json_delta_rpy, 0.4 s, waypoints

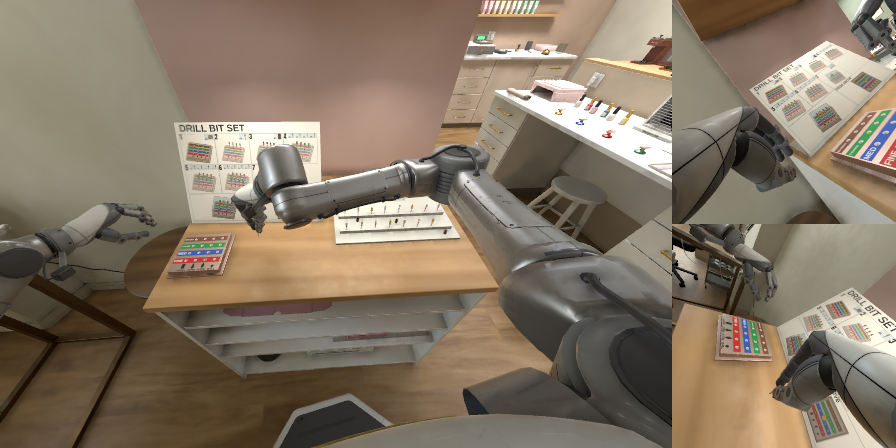R 577 85 103, 5 5 -100, 73 68 7, 0, tips 17 40 134, 18 56 136, 7 47 74, -11 44 65. L 669 382 76, 47 -33 -82, -67 47 -57, 15, tips 16 -35 134, 24 -66 136, 6 -66 135, -11 -67 131. Base. Head -14 45. Camera 134 -18 518, 68 -17 -71, -24 -97 0

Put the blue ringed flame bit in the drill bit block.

{"right": {"position": {"x": 9.7, "y": 102.8, "z": -2.3}, "rotation": {"roll": -0.1, "pitch": -0.2, "yaw": -6.0}, "thumb": {"thumb_x": 2.0, "thumb_y": 6.0, "thumb_z": -1.0}, "index": {"index_x": 0.3, "index_y": -4.3, "index_z": -1.1}, "middle": {"middle_x": 0.0, "middle_y": 0.0, "middle_z": -1.0}, "ring": {"ring_x": 0.5, "ring_y": -0.4, "ring_z": 0.3}}, "left": {"position": {"x": -0.1, "y": 0.2, "z": 0.0}, "thumb": {"thumb_x": -0.5, "thumb_y": 0.6, "thumb_z": 0.9}, "index": {"index_x": 0.0, "index_y": -0.2, "index_z": 0.1}, "middle": {"middle_x": 0.0, "middle_y": 0.1, "middle_z": 0.5}, "ring": {"ring_x": 0.0, "ring_y": -0.8, "ring_z": 0.1}}, "head": {"pan": 0.1, "tilt": 0.0}}
